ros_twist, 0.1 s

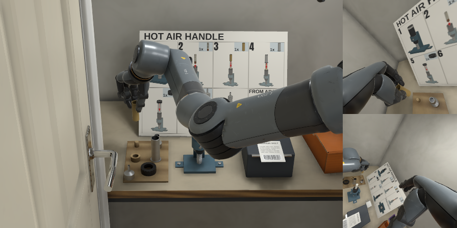R 504 -38 475, 0 0 -100, 100 0 0, 96, tips 17 -13 122, 29 106 123, 6 107 125, -18 107 121. L 761 261 143, 5 0 -100, -100 2 -5, 10, tips 17 -33 123, 25 -60 124, 6 -59 125, -13 -40 59. Camera -388 891 909, 72 -46 -52, -55 -84 -1

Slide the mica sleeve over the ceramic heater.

right_twist: {linear: {x: 0.000, y: 0.000, z: 0.000}, angular: {x: 0.00, y: 0.00, z: 0.00}}
right_gripper: {position: 0.096}
right_thumb: {thumb_x: 0.000, thumb_y: 0.000, thumb_z: 0.000}
right_index: {index_x: 0.000, index_y: 0.000, index_z: 0.000}
right_middle: {middle_x: 0.000, middle_y: 0.000, middle_z: 0.000}
right_ring: {ring_x: 0.000, ring_y: 0.000, ring_z: 0.000}
left_twist: {linear: {x: -0.048, y: -0.030, z: 0.224}, angular: {x: 0.00, y: 0.00, z: 0.00}}
left_gripper: {position: 0.000}
left_thumb: {thumb_x: 0.000, thumb_y: 0.000, thumb_z: 0.000}
left_index: {index_x: 0.000, index_y: 0.000, index_z: 0.000}
left_middle: {middle_x: 0.000, middle_y: 0.000, middle_z: 0.000}
left_ring: {ring_x: 0.000, ring_y: 0.000, ring_z: 0.000}
